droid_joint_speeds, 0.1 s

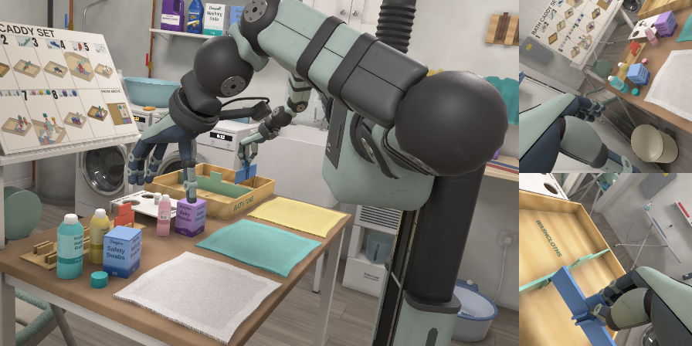R joints 150 51 -70 95 -47 -5 -47, 292 -623 117, 1 1 -100, 97 -24 1, 0, tips 14 33 104, 18 45 106, 4 43 105, -10 40 102. L joints 142 79 65 125 68 -17 -76, 409 275 285, 0 0 -100, -76 64 0, 81, tips 13 10 103, 18 -89 104, 3 -89 105, -11 -90 102. Torso joints 753. Base. Camera 309 889 480, -4 -97 -25, -99 1 12

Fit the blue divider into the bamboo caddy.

[-0.02, 0.02, 0.03, -0.01, 0.02, 0.02, -0.01, 1.00, 0.000, 0.000, 0.000, 0.000, 0.000, 0.000, 0.000, 0.000, 0.000, 0.000, 0.000, 0.000, 0.00, 0.00, 0.00, 0.00, 0.00, 0.00, 0.00, 0.00, 0.000, 0.000, 0.000, 0.000, 0.000, 0.000, 0.000, 0.000, 0.000, 0.000, 0.000, 0.000, 0.000, 0.000, 0.000, 0.00]
